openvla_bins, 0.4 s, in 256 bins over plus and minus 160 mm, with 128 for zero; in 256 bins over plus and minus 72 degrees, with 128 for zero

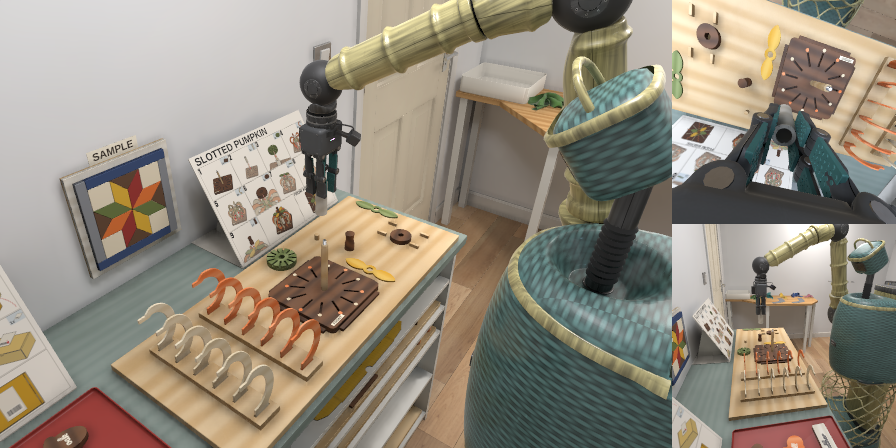R -33 -87 1130, -2 83 56, -58 44 -68, 23. Camera 803, 2 -84 -54

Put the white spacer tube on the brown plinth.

134 157 83 128 128 128 0
